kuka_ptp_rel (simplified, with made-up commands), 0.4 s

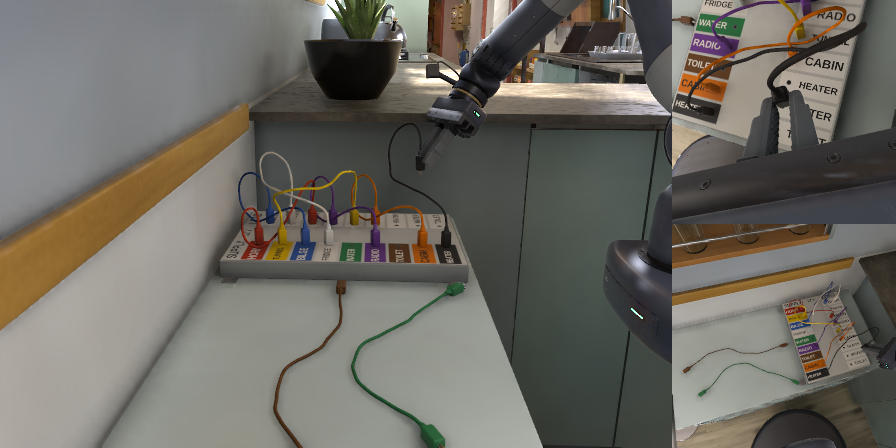R joints 60 40 87 45 62 -112, 415 -330 150, 55 31 -78, 47 -88 -3, 13. Torso joints 382. Base. Camera 514 871 383, 5 -96 -29, -100 -6 0

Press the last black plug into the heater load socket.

PTP_REL {A1 -4.51, A2 7.66, A3 1.23, A4 6.22, A5 -8.48, A6 -6.63}
GRIP(0.0)
